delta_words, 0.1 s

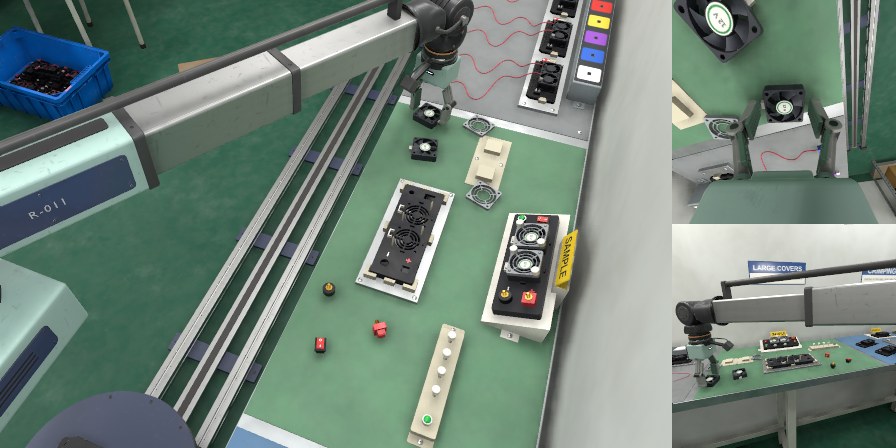R 194 773 893, 0 100 0, -77 0 64, 62. Base. Camera 796, 0 79 61, 100 0 0

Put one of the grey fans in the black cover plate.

R right 0 close 22 B500500500
